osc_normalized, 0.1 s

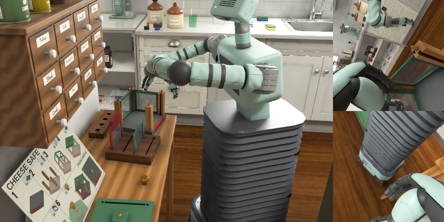R 215 -550 741, -11 -32 -94, -12 94 -31, 43, tips 13 12 105, 18 67 105, 4 67 106. L 449 -223 936, 36 -11 -93, 20 98 -4, 26, tips 13 -20 105, 18 -59 105, 3 -59 105. Base. Camera 712 1263 1583, -22 -86 -45, -97 24 0

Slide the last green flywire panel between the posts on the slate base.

[0.000, 0.000, 0.000, 0.000, 0.000, 0.000, -0.08, 0.000, 0.000, 0.000, 0.000, 0.000, 0.000, 0.000, 0.000, 0.000, 0.034, 0.098, 0.025, 0.005, -0.001, 0.149, 0.36, 0.000, 0.000, 0.000, 0.000, 0.000, 0.000, 0.000, 0.000, 0.000, 0.000, 0.000, 0.000]
